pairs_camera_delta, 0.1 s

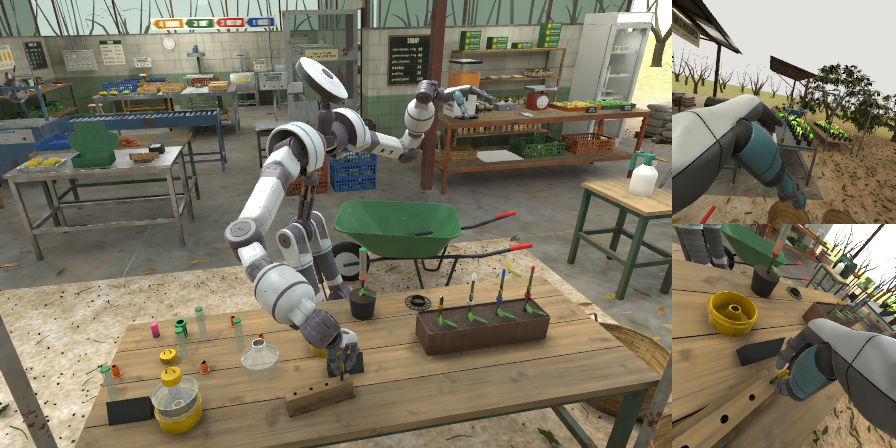R 17 432 1279, 0 91 41, 63 -32 71, 15, tips 22 41 154, 34 76 155, 9 76 154. L 641 -526 1891, 60 74 -31, -80 58 -17, 119, tips 21 13 152, 30 -130 154, 6 -130 154. Base. Camera 1041, -2 -91 -42

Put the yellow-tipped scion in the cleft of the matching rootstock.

R: position x=+0 y=+3 z=+1 rotation rx=-0.1 ry=+0.0 rz=+0.0 grip=-8 thumb thumb_x=-1 thumb_y=+5 thumb_z=+0 index index_x=+0 index_y=-5 index_z=+0 middle middle_x=+0 middle_y=-5 middle_z=+0 | L: position x=+0 y=+0 z=+0 | base forward=+0 left=+0 turn_left=+0.0
